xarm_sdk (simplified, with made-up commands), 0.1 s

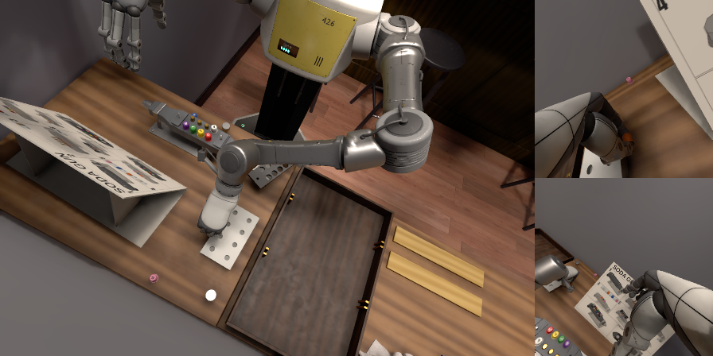R 514 -258 374, 0 0 -100, 100 0 0, 104, tips 9 -10 133, 25 112 135, 7 113 135, -11 113 131. L 698 -42 25, 0 0 -100, -100 -2 0, 4, tips 16 -35 134, 17 -63 136, 7 -48 74, -11 -44 65. Base. Camera 882 40 766, -46 1 -89, -34 92 19
right.set_servo_cartesian([514.3, -258.1, 374.0, -179.8, -0.1, 90.0])
right.set_gripper_position(850)
right.move_thumb(8.8, -10.0, 133.1)
right.move_index(24.9, 112.3, 134.9)
right.move_middle(6.5, 112.7, 135.3)
right.move_ring(-11.4, 113.1, 131.3)
left.set_servo_cartesian([697.8, -42.1, 25.3, 179.9, 0.0, -88.7])
left.set_gripper_position(31)
left.move_thumb(16.0, -35.0, 134.3)
left.move_index(17.2, -62.5, 135.5)
left.move_middle(7.0, -47.5, 73.6)
left.move_ring(-10.6, -43.7, 65.2)
base.move(0.0, 0.0, 0.0)

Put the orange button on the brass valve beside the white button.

right.set_servo_cartesian([514.1, -258.2, 374.1, -179.8, -0.1, 90.0])
left.set_servo_cartesian([698.1, -43.3, 37.1, 179.8, 0.0, -88.7])
left.set_gripper_position(0)
left.move_thumb(17.0, -49.6, 129.9)
left.move_index(19.8, -47.6, 129.9)
left.move_middle(7.0, -47.5, 70.6)
left.move_ring(-10.6, -44.7, 62.2)
base.move(0.2, 0.0, 0.0)
